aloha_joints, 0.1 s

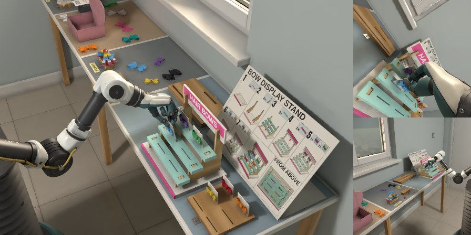R joints 49 -6 99 -26 -85 -10, 639 -279 915, 20 -39 -90, 97 -7 25, 0, tips 15 41 125, 23 54 125, 6 53 126, -10 42 56, -22 41 51. Torso joints 207. Base. Camera 111 -1070 1735, 44 62 -64, 82 -58 0
[0.851, -0.100, 1.729, -0.459, -1.487, -0.182, 0.00, 0.015, 0.041, 0.125, 0.023, 0.054, 0.125, 0.006, 0.053, 0.126, -0.010, 0.042, 0.056, -0.022, 0.041, 0.051, 0.207, 0.000, 0.000, 0.000]

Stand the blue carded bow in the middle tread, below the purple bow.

[0.849, -0.098, 1.720, -0.456, -1.478, -0.177, 0.00, 0.016, 0.053, 0.121, 0.022, 0.049, 0.123, 0.005, 0.046, 0.122, -0.010, 0.042, 0.056, -0.021, 0.041, 0.051, 0.207, 0.000, 0.000, 0.000]
